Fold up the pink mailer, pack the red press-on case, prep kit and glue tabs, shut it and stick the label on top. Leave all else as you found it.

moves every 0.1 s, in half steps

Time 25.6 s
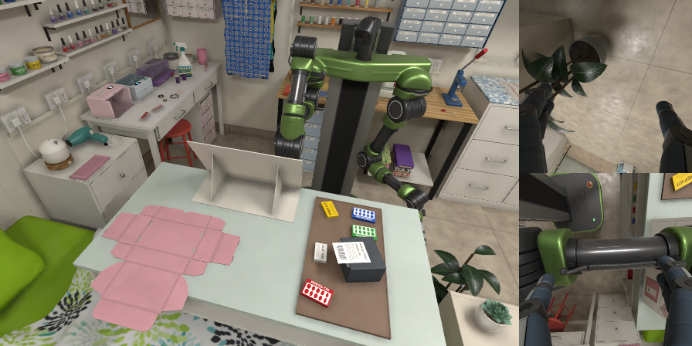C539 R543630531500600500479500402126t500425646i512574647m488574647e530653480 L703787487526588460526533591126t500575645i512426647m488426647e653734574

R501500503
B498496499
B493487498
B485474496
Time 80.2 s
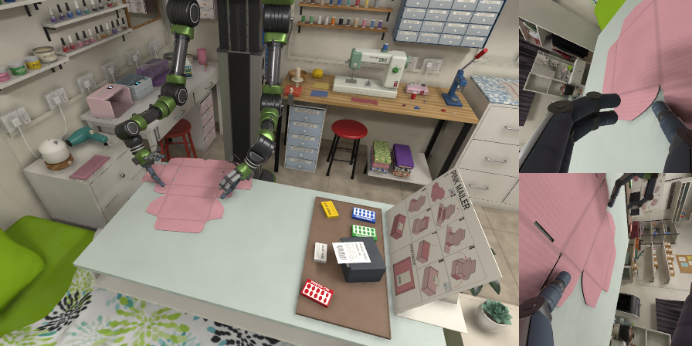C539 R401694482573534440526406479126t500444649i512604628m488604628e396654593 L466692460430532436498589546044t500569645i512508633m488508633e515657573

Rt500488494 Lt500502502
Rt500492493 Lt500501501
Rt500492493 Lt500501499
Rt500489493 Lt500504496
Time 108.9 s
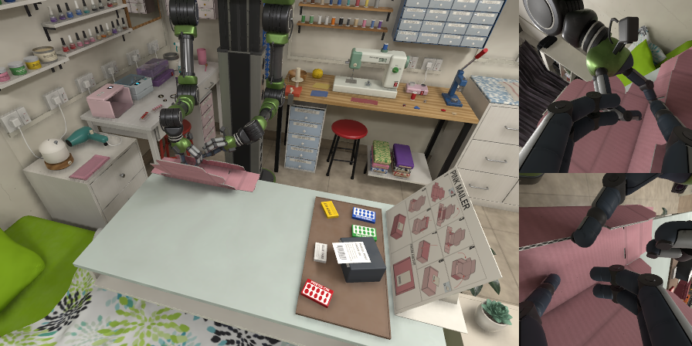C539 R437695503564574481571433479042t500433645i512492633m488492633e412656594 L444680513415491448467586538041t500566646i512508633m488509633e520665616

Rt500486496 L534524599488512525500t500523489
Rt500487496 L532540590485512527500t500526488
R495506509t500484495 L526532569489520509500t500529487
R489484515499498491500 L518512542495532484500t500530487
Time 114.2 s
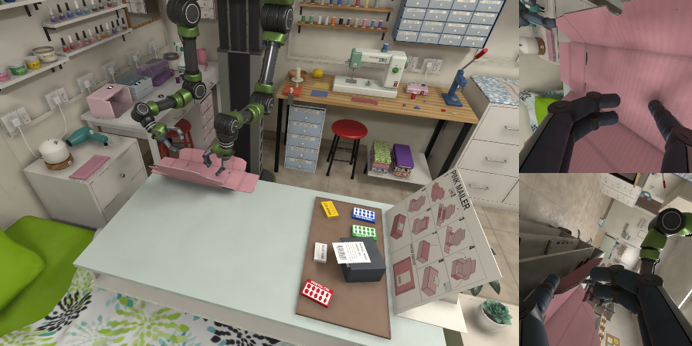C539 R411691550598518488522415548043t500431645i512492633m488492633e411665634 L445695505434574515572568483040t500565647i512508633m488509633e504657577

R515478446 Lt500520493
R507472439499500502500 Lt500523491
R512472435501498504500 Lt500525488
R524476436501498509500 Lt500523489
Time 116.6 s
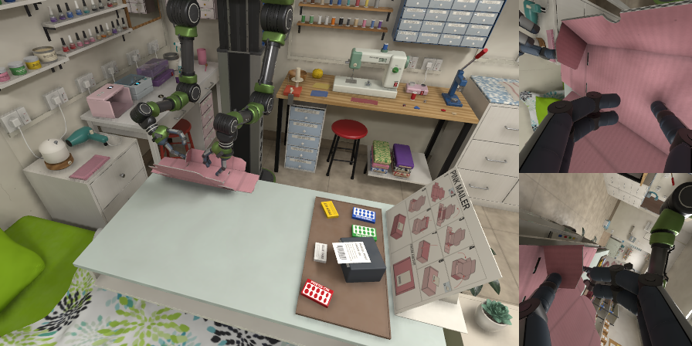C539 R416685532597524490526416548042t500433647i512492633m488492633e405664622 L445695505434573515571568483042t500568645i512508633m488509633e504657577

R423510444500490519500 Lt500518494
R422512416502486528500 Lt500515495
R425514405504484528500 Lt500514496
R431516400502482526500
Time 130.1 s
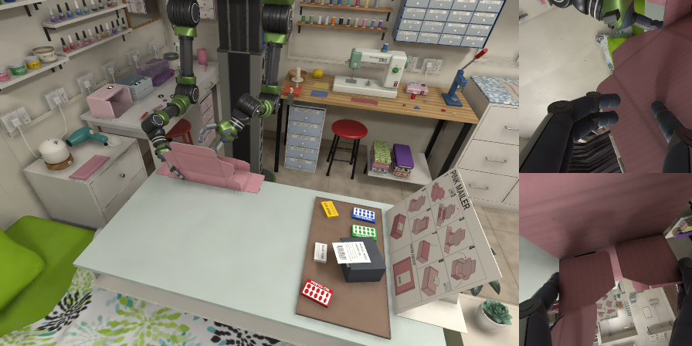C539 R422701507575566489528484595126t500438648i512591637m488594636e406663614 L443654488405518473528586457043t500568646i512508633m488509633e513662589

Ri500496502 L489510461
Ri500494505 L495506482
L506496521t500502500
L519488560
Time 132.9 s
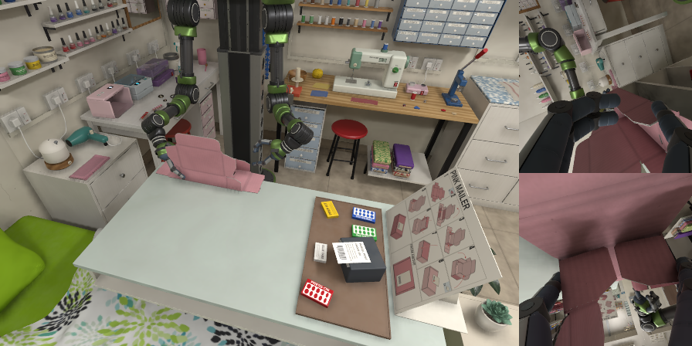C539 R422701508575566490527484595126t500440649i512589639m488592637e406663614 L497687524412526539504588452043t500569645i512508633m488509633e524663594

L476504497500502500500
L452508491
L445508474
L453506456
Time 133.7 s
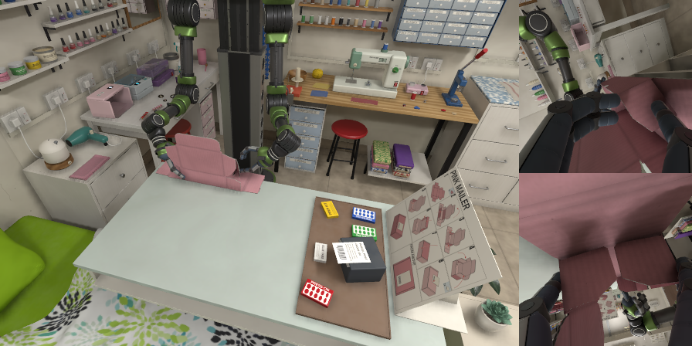C539 R422701508575566489528484595126t500440649i512589639m488592637e406663614 L481689512412525540503588452043t500568646i512508633m488509633e522661584

L430498490
L435500507498500499500
L444498518
L455500523
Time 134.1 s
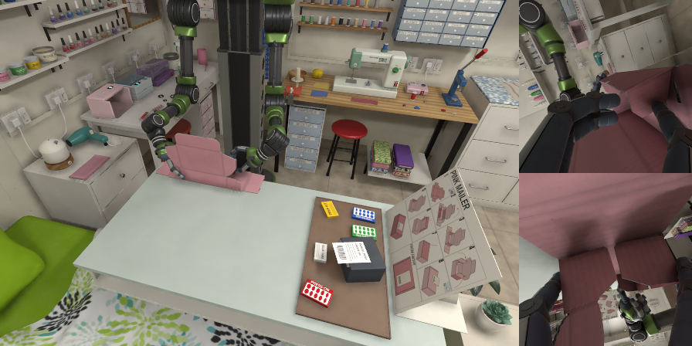C539 R422701508575566489528484595126t500440649i512589639m488592637e406663614 L471689513412526540504587452044t500569645i512508633m488509633e519661584

L472500521t500499501
L493500510t500498501
L524498491
L554500475t500497500
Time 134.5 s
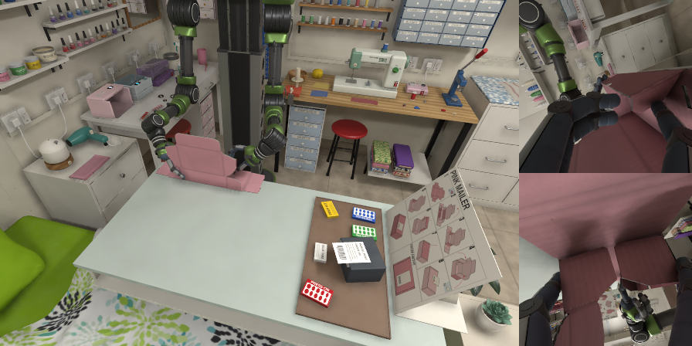C539 R422701508575566490527484595126t500440649i512589639m488592637e406663614 L470689513412526540504587452043t500568646i512508633m488509633e519662586

L572498464498500499500
L578498458496502499500t500499499
L571498441489506496500t500501500
L561496421481510494500t500502500
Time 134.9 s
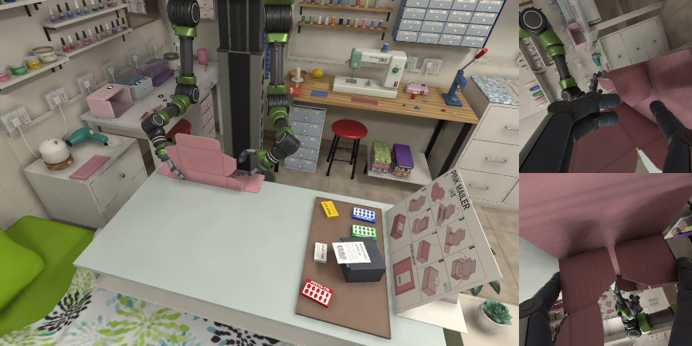C539 R422701508575566490527484595126t500440649i512589639m488592637e406663614 L483689505413528541504586448042t500567646i512508633m488509633e522659579

L549498404477514495500t500502500
L538498399475516498500
L519500401479524508500
L501502410482528515500
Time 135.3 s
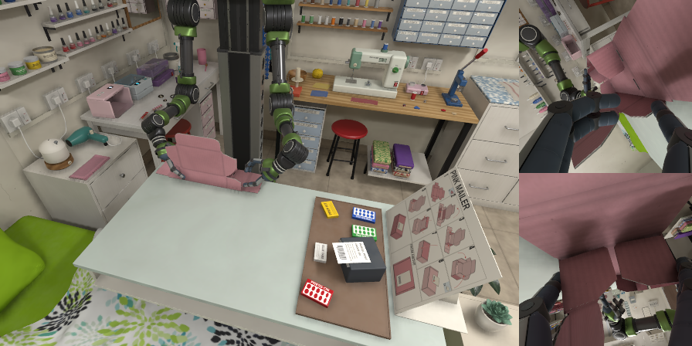C539 R422701508575566490527484595126t500440649i512589639m488592637e406663614 L489689488418533546496578437043t500568646i512508633m488509633e525650561

L492500439489522513500
L493500470494512506500
hold
hold
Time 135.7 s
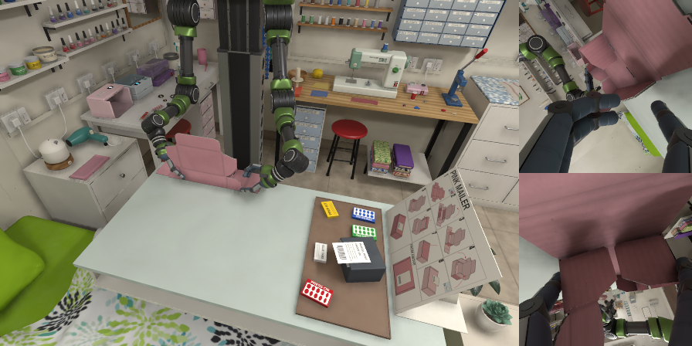C539 R422701508575566490527484595126t500440649i512589639m488593637e406663614 L488689482420531552487575435043t500568646i512508633m488509633e526641549

hold
hold
L481504515
L465508531500498500500
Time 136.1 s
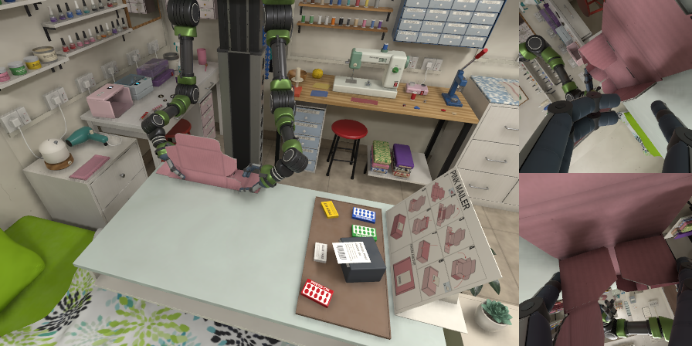C539 R423701507575566490527484595126t500440649i512589639m488593637e406663614 L487690483420531552487575435043t500568646i512508633m488509633e526642549

L463508549
L475506557500496500500
L482504563504484499500
L483502568507470498500
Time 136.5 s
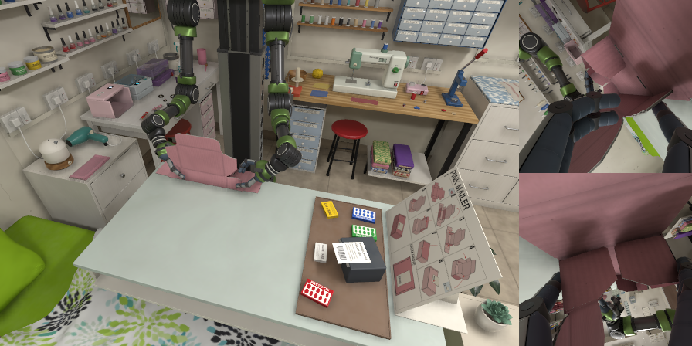C539 R423701508575566490527484595126t500440649i512589639m488593637e406663614 L482691492418531547492576435044t500569645i512508633m488509633e523650561

L471500566511456497500
L457498562512448495500
L442498549514446496500t500499501
L435496538513448498500t500498501
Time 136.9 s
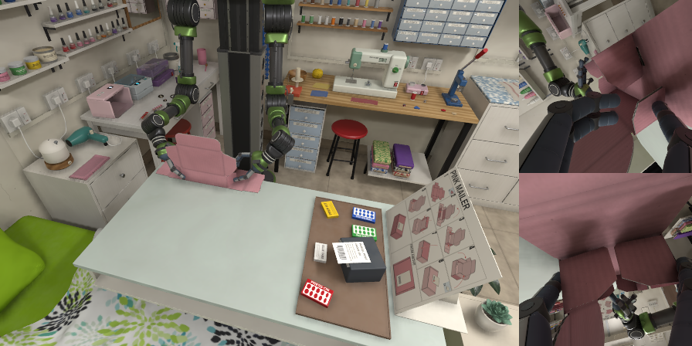C539 R423701508575566490527484595126t500440649i512589639m488592637e406663614 L475691501408532523513580441044t500569645i512508633m488509633e521661583

L436496524513458500500t500497501
L441496513508468501500t500496501
L448498504t500495501
L456498501502492501500
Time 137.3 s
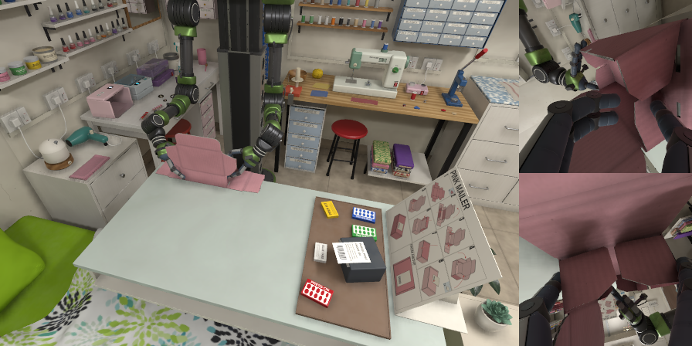C539 R423701508575566490527484595126t500440649i512589639m488593637e406663614 L465690503405531508523582448041t500567646i512508633m488509633e518663594

L471498499t500498500
L490498499t500501500
L521500500499506502500t500504499
L550500501497514501500t500506499
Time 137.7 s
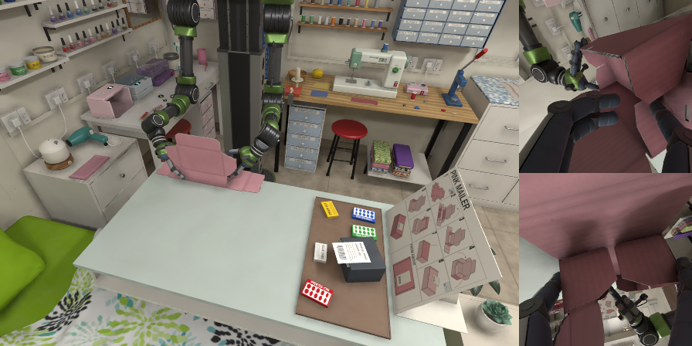C539 R422701508575566490527484595126t500440649i512589639m488592637e406663614 L464690503405531509522582448043t500568646i512508633m488509633e518663594

L571500495493526502500t500507498
L576498491491534501500
L577490489491536501500t500501500
L580480492493530502500t500497501
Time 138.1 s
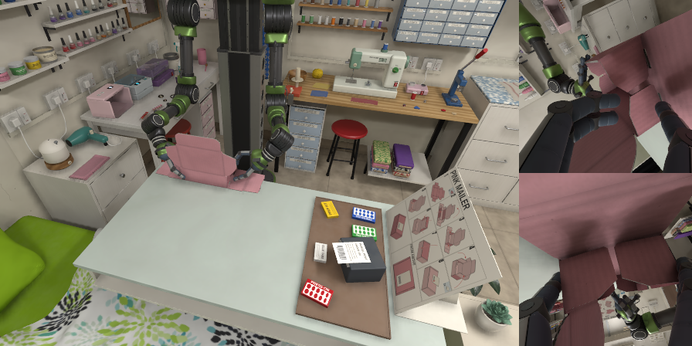C539 R423701507575566490527484595126t500440649i512589639m488593637e406663614 L477690502408531525511580441048t500573645i512508633m488509633e520662586

L589464499496520501500t500496501
L591454506
L567460507t500498500
Lt500499500
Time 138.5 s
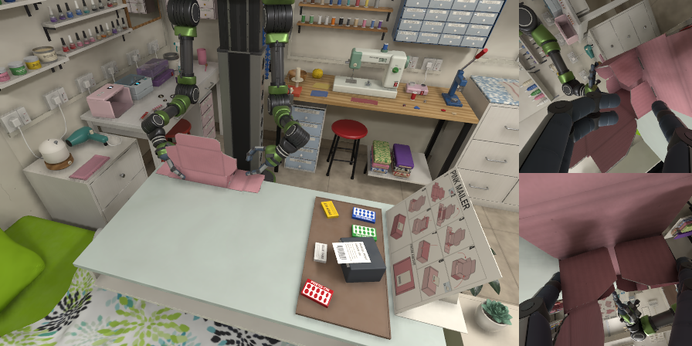C539 R423701508575566490527484595126t500440649i512589639m488592637e406663614 L491683502410531530507579439044t500569645i512508633m488509633e524660581

hold
hold
hold
L515510513530484518500t500495500i500479510m500478510
L529522526562468535500t500488500i500459513m500458514
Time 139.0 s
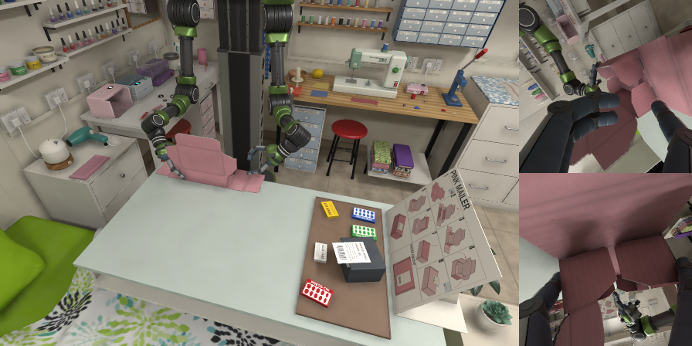C539 R422701508575566490527484595126t500440649i512589639m488593637e406663614 L491683503409528529506581442046t500568645i512505635m488505635e525660581

L540532534584456546500t500488500
L539534536588454547500t500488500
L536538531583458548500t500488500
L531542527577462548500t500488500
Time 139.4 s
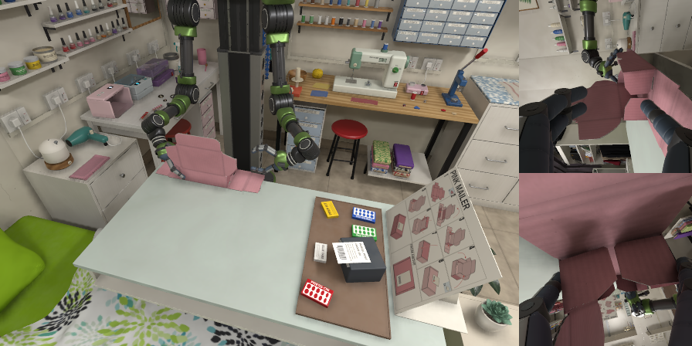C539 R423701508575566490527484595126t500440649i512589639m488592637e406663614 L498688508401491508490599488067t500552646i512468646m488468647e528661586

L529548522574464551500t500488500m500499500
L528554517573464553500t500488500
L527558513572464557500t500497500i500500501
L528562511570464558500t500494499i500506499m500506499
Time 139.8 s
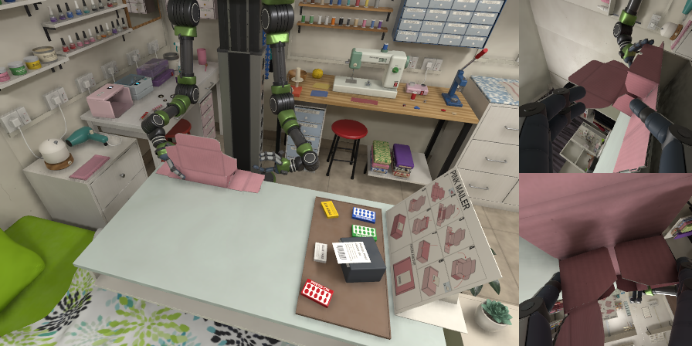C539 R423701508575566490527484595126t500440649i512589639m488593637e406663614 L503696510410463477458587525055t500539646i512467646m488467647e529662589

L526562510570466558500t500497500i500500501m500499500
L524560510568466555500t500495500i500499500m500499500
L521558507567466555500
L520556502566464557500
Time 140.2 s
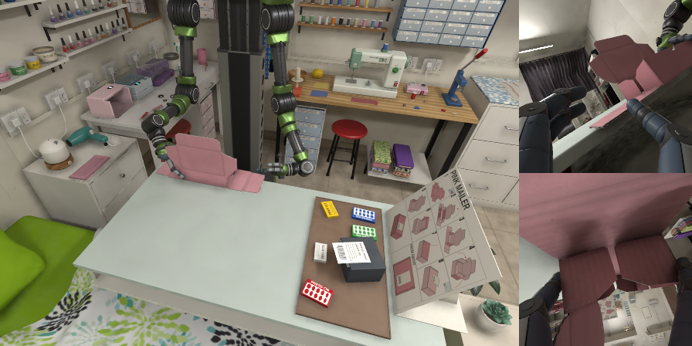C539 R423701508575566490527484595126t500440649i512589639m488593637e406663614 L508706511434453442426552542051t500535645i512468647m488468647e531662589

L520552496564464556500t500499500
L517548493563464558500
L514540488561464557500
L513532485561462559500
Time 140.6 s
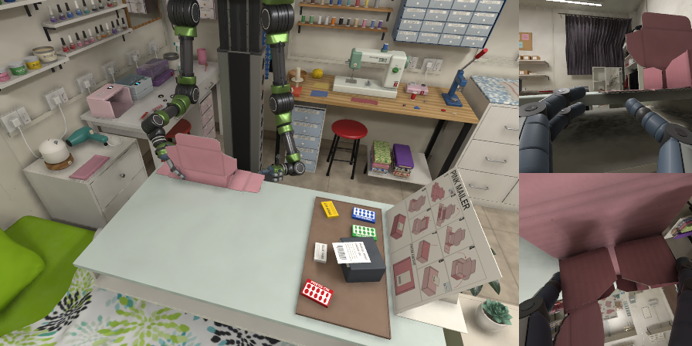C539 R423701508575566490527484595126t500440649i512589639m488593637e406663614 L512715508464463414407507536050t500535645i512467647m488467647e528663593

L512518481557464558500
L510508482551466556500
L508500488535478541500
L504498495518488523500
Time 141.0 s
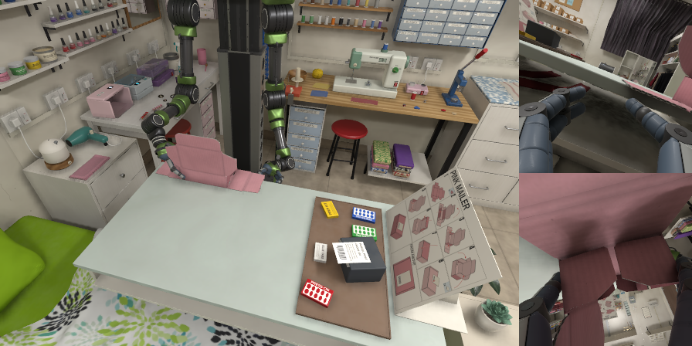C539 R422701508575566490527484595126t500440649i512589639m488592637e406663614 L515718505491485402406469513050t500535645i512467647m488467647e520665608

hold
hold
hold
hold
L497478501
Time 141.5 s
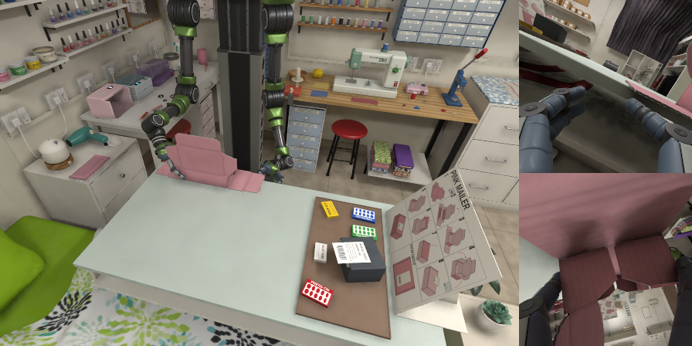C539 R423701508575566490527484595126t500440649i512589639m488593637e406663614 L515718504493487401407465511050t500535645i512467647m488467647e519665610

L496456501499502497500
L493438502499506496500
L492434499499512496500
L489436496498522493500
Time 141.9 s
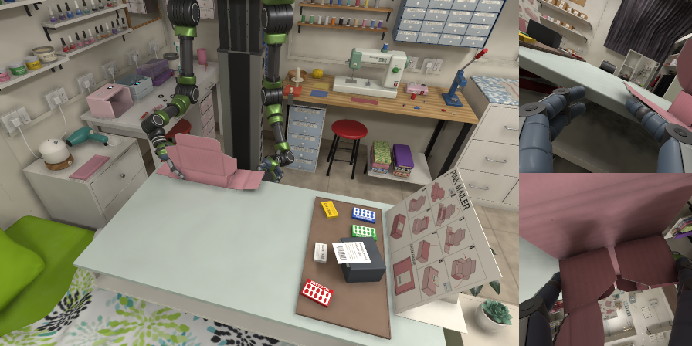C539 R422701508575566490527484595126t500440649i512589639m488593637e406663614 L514710504490487401407467514050t500534645i512467647m488467647e517665618

L483438495498534493500
L477442493501540492500
L473444493505540491500
L466448493507540492500
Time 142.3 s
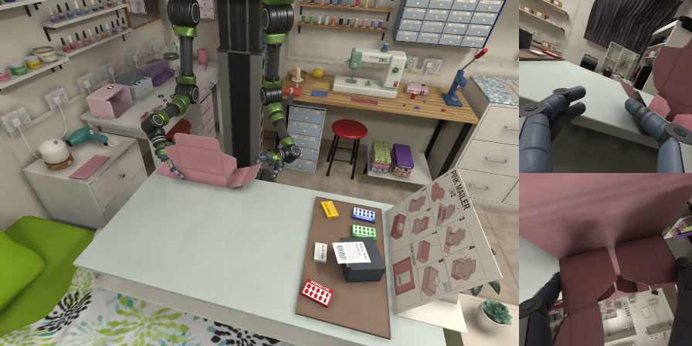C539 R422701508575565490527484595126t500440649i512589639m488593637e406663614 L510700503469488406410471533049t500533645i512467647m488467647e517665618

L461450492509538492500
L454456492511532491500
L450460492511524491500
L446466493513520492500
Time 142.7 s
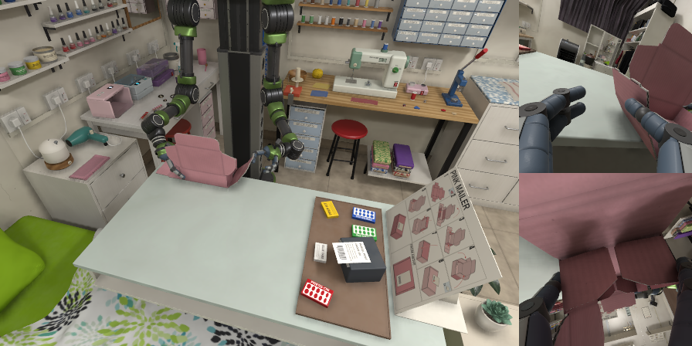C539 R422701507575566490527484595126t500440649i512589639m488593637e406663614 L502692502451496413417473548049t500533645i512467647m488467647e517665616

L444470491513516492500
L441476488516512490500t500501501
L439480487518508489500
L439486487521504488500
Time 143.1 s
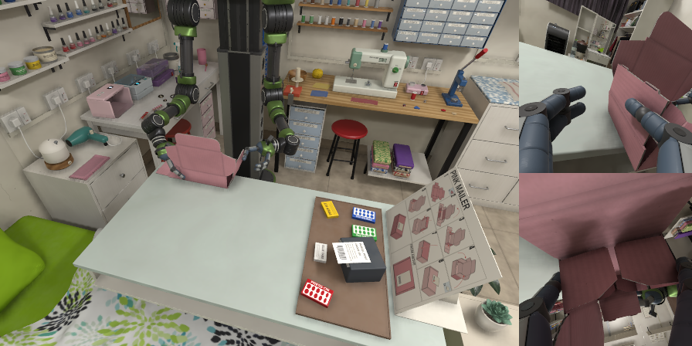C539 R423701507575566490527484595126t500440649i512589639m488593637e406663614 L492688500444507417419473552050t500534646i512467647m488467647e518665617

L440490485523502486500t500501500
L438498482526500485500
L440504479528498486500
L440510477532496485500
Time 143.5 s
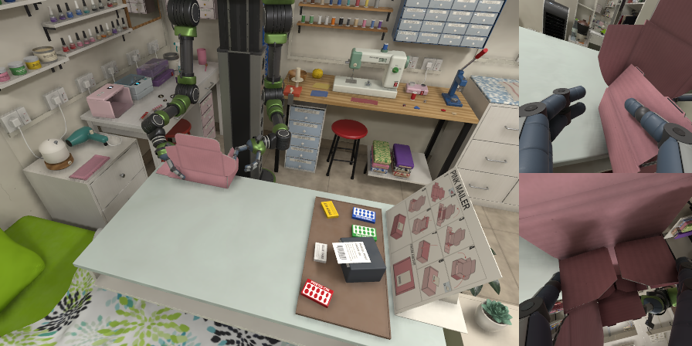C539 R422701507575566490527484595126t500440649i512589639m488592637e406663614 L482688497445524420417472549048t500533646i512467647m488467647e518665617

L443514475536492484500
L445522474543488484500t500504500
L452530474545486483500
L455540475546484481500
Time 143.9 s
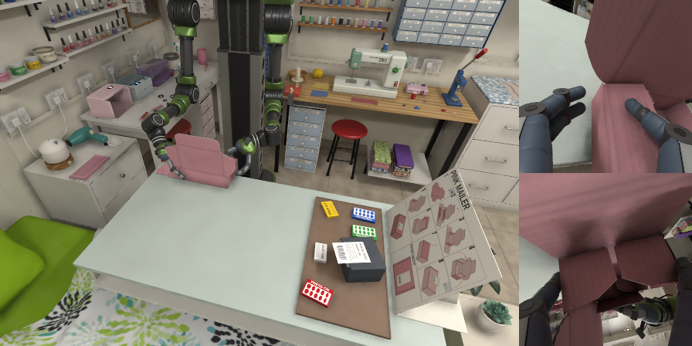C539 R422701507575566489528484595126t500440649i512589639m488592637e406663614 L473692492452547426412469537050t500534645i512467647m488467647e519665613

L462542480543484482500
L476532488530486486500
L489518494
hold
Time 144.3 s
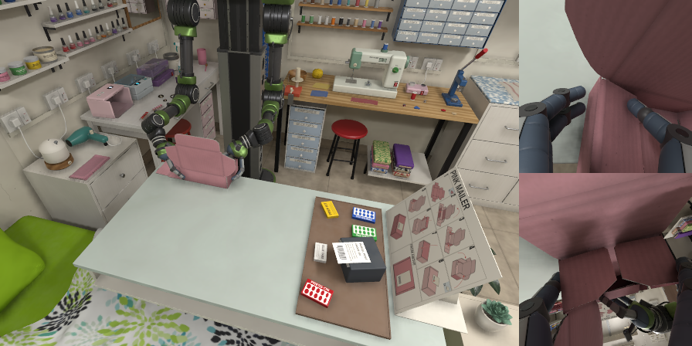C539 R422701508575566489528484595126t500440649i512589639m488593637e406663614 L468697490463564433407471524052t500536645i512467647m488467647e519665608

Lt500499500
Lt500498501
hold
L500506500501502496500t500501500i500505500m500505500
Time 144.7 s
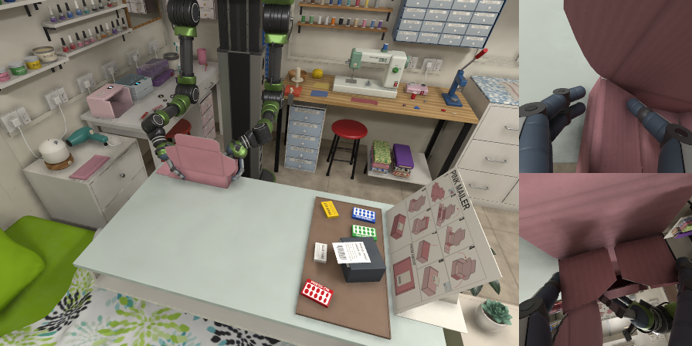C539 R422701508575566489528484595126t500439649i512589639m488593637e406663614 L468697490463565433407471523052t500536646i512467647m488467647e519665608

L499512497502502492500t500501500
L497518495506504489500i500505500m500505500
L497520495506504487500i500505500m500505500
L497520495504504487500i500505500m500505500
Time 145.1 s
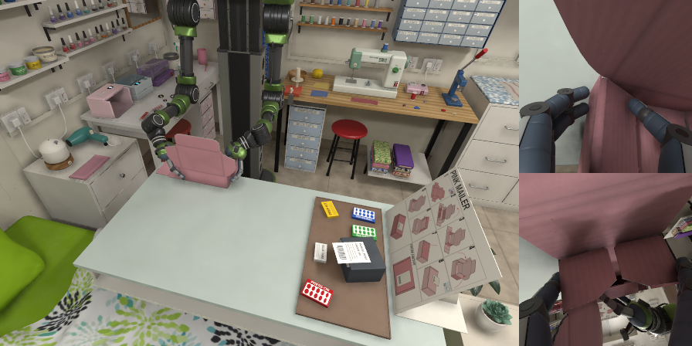C539 R422701508575566489528484595126t500439649i512589639m488593637e406663614 L467700489465568436406475524048t500538646i512472647m488473647e518665606

L501518496500502485500i500505500m500505500
L503516497498502487500i500505500m500499500
L505514497498500487500i500505500m500499500
L506512500497500489500i500505500
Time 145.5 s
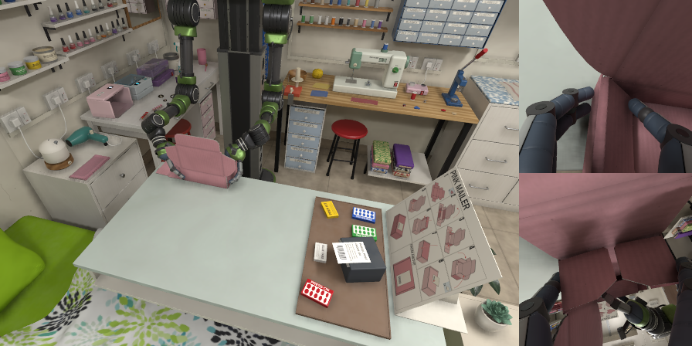C539 R422701508575566489528484595126t500439649i512589639m488593637e406663614 L467702488470570436405482525045t500538646i512478647m488474647e518665604

L506512500497500489500i500505500
L506510500497500491500i500505500
L506508500499500491500i500505500
L508506501498500493500t500495499i500503499m500504499
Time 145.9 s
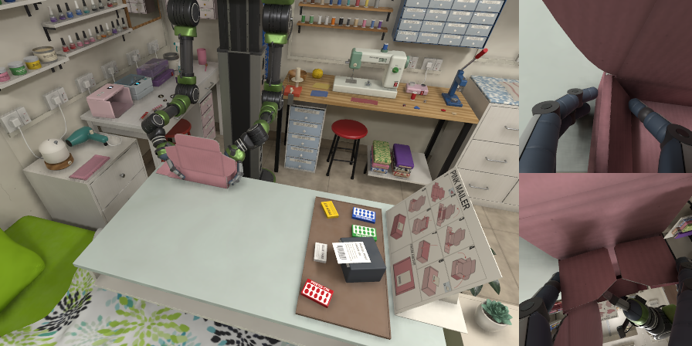C539 R422701508575566489528484595126t500439649i512589639m488593637e406663614 L468703488474571435404488525043t500538646i512483647m488473647e518665604

Lt500482496i500511496m500513497
L506504500497500501500t500472492i500518492m500521494
L506502500t500471491i500520491m500520493
L504500501498500506500t500477492i500526489m500519493
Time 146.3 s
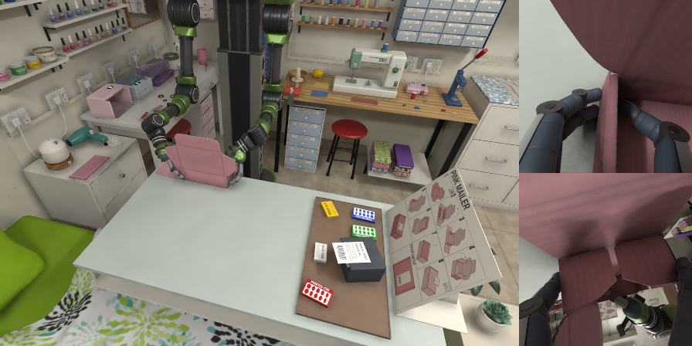C539 R422701507575566490527484595126t500440649i512589639m488593637e406663614 L470704488475571434404489525011t500517641i512490644m488488643e518665605

L501498503501502511500t500486495i500525489m500517494
L499498504503502516500t500489497i500524490m500516495
L499498504504502520500t500488496i500524489m500516494
L497498503506502521500i500523488m500516493
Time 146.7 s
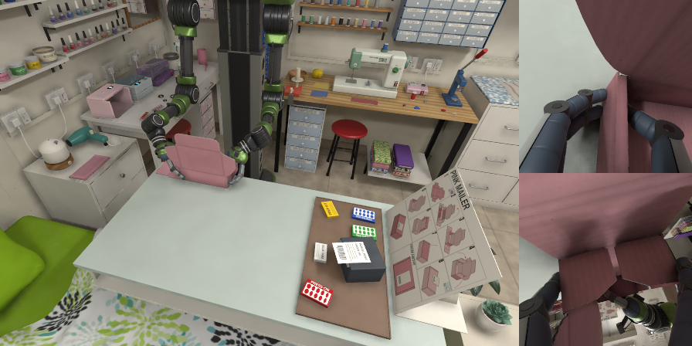C539 R422701508575566490527484595126t500440649i512589639m488593637e406663614 L471704487470569435405482525004t500515641i512495645m488492644e518665605

L497496503506502521500t500486494m500516492
L494496505504500508500
L492496506499498485500
L490496505493496464500
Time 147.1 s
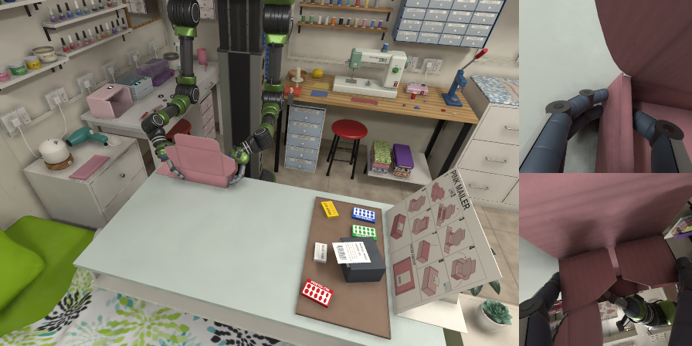C539 R422701508575566490527484595126t500440649i512589639m488593637e406663614 L471704487467569436406477524004t500516642i512496645m488492644e518665604

L487498506492496453500
L487498506490496451500
L487498506491496449500
L488498505491496449500t500487495i500524486
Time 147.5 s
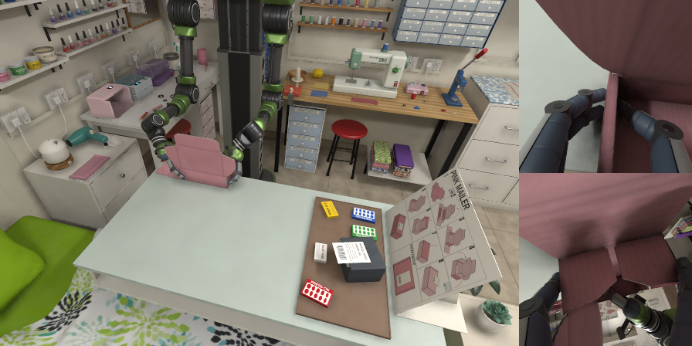C539 R422701508575566489528484595126t500439649i512589639m488593637e406663614 L470704487489572431402506521003t500514641i512494646m488494643e517665605

L488500505492494447500
L488500505492494447500t500488496i500526484
L488502505492496447500
L490502505493498456500t500489496i500528483
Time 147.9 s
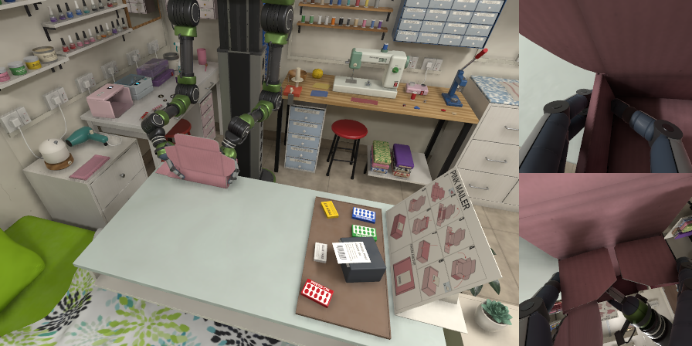C539 R422701508575566489528484595126t500439649i512589639m488593637e406663614 L469704488514568428408536516003t500513641i512492647m488494643e515665603

hold
L494500505498500487500t500491497i500531481
hold
hold
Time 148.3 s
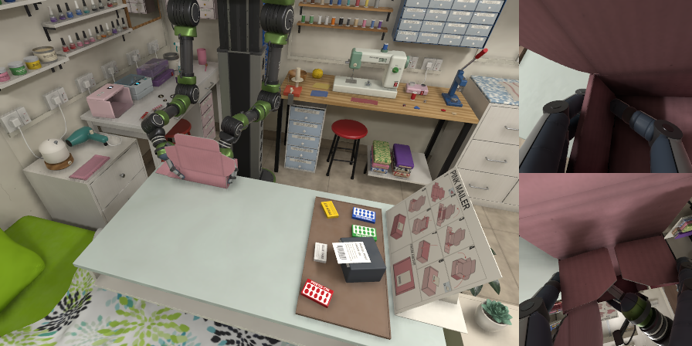C539 R422701508575566489528484595126t500440649i512589639m488593637e406663614 L469704488523564427413547514003t500513641i512491647m488494643e514664602

hold
Ri500499500 Lt500491498i500532480
Rt500503501i500501499m500488507
Rt500484495i500506496m500497502
Rt500467486i500510493m500505496
Rt500461479i500511491m500508492 Lt500491498i500532479
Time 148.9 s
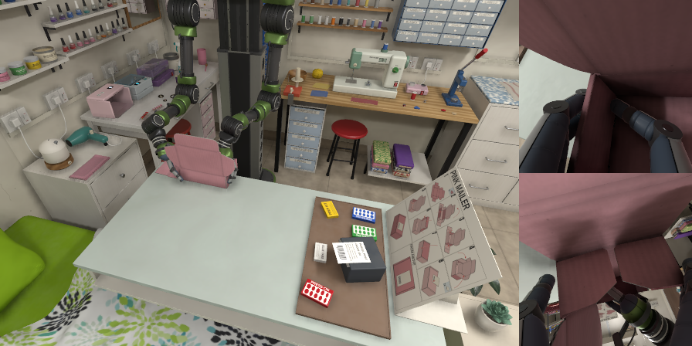C539 R423702508575566490527483595126t500418641i512597634m488596634e406663614 L469704488522564427413546514004t500514641i512491647m488495643e514664602

Rm500507493
Rt500486489
hold
L501502503i500533478
R497496501t500505503i500495503m500495503
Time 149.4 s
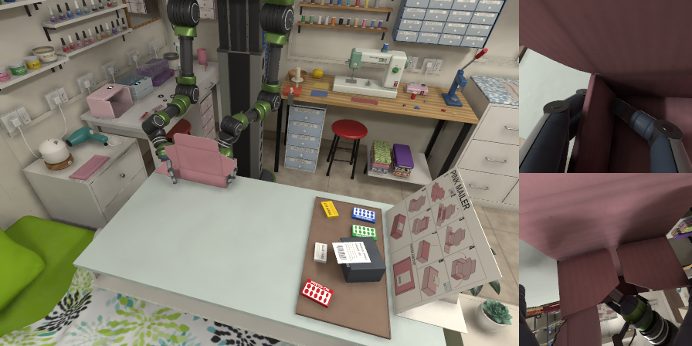C539 R423702508575566490527484595126t500398627i512602629m488600630e406663614 L469704488522564427413546515004t500514641i512491647m488495643e514664602

R479482506t500513509i500487508m500488507
R458464512i500487508m500493504 Lt500492498
R442452517t500505504i500497503m500496503
R442452517t500516508i500488506m500486507
